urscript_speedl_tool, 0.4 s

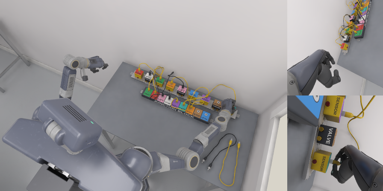R 545 1155 560, 86 46 24, -23 -9 97, 1, tips 16 35 106, 18 57 109, 7 45 63, -11 43 56, -22 42 51. L -303 1008 753, -3 96 27, -91 9 -40, 10, tips 17 -29 106, 17 -65 108, 6 -43 74, -10 -40 66, -22 -39 60. Base. Camera 1236, -3 87 49, 100 3 0

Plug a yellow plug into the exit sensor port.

speedl(in_tool([-0.001, 0.000, 0.000, 0.00, 0.00, 0.00]), a=5) # right
rq_move(255) # right
set_thumb([0.000, -0.004, 0.007]) # right
set_index([0.000, 0.004, 0.004]) # right
set_middle([0.000, 0.000, 0.000]) # right
set_ring([0.000, 0.000, 0.000]) # right
set_little([0.000, 0.000, 0.000]) # right
speedl(in_tool([0.001, 0.000, -0.001, 0.00, 0.00, 0.00]), a=5) # left
rq_move(228) # left
set_thumb([0.000, 0.000, 0.000]) # left
set_index([0.000, 0.000, 0.000]) # left
set_middle([0.000, 0.000, 0.000]) # left
set_ring([0.000, 0.000, 0.000]) # left
set_little([0.000, 0.000, 0.000]) # left
set_base([0.000, 0.000, 0.000])
